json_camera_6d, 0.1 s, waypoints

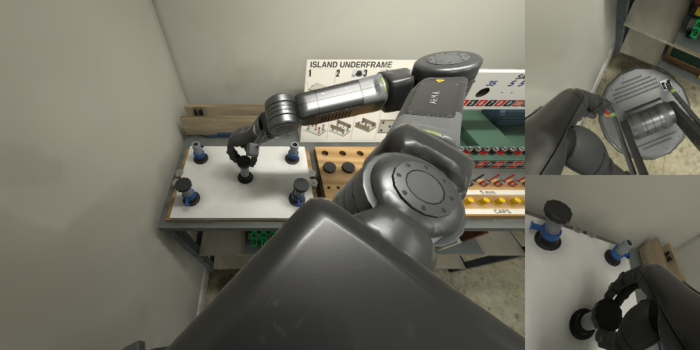R -58 -46 612, -1 59 81, -89 -38 27, 38, tips 15 19 124, 24 72 125, 6 72 125, -10 43 56, -22 42 51. L -183 449 449, 68 55 49, 56 3 -82, 96, tips 15 12 123, 21 -106 124, 4 -106 125, -13 -107 122, -28 -104 102. Base. Head -46 54. Camera 1417, 1 -58 -81
{"right": {"position": [-0.058, -0.046, 0.612], "rotation": [-0.461, 0.716, -0.524, -0.887, -0.376, 0.268], "gripper": 0.038, "thumb": [0.015, 0.019, 0.124], "index": [0.024, 0.072, 0.125], "middle": [0.006, 0.072, 0.125], "ring": [-0.010, 0.043, 0.056], "little": [-0.022, 0.042, 0.051]}, "left": {"position": [-0.183, 0.449, 0.449], "rotation": [0.472, -0.833, 0.288, 0.565, 0.035, -0.825], "gripper": 0.096, "thumb": [0.015, 0.012, 0.123], "index": [0.021, -0.106, 0.124], "middle": [0.004, -0.106, 0.125], "ring": [-0.013, -0.107, 0.122], "little": [-0.028, -0.104, 0.102]}, "base": [0.000, 0.000, 0.000], "head": [-0.803, 0.942]}

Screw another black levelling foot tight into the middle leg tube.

{"right": {"position": [-0.059, -0.046, 0.613], "rotation": [-0.953, 0.241, -0.184, -0.303, -0.771, 0.560], "gripper": 0.024, "thumb": [0.017, 0.038, 0.120], "index": [0.023, 0.062, 0.123], "middle": [0.006, 0.062, 0.122], "ring": [-0.010, 0.043, 0.055], "little": [-0.021, 0.041, 0.052]}, "left": {"position": [-0.183, 0.449, 0.449], "rotation": [0.474, -0.835, 0.280, 0.564, 0.044, -0.825], "gripper": 0.096, "thumb": [0.015, 0.012, 0.123], "index": [0.021, -0.106, 0.124], "middle": [0.004, -0.106, 0.125], "ring": [-0.013, -0.107, 0.122], "little": [-0.028, -0.104, 0.102]}, "base": [0.000, 0.000, 0.000], "head": [-0.801, 0.939]}
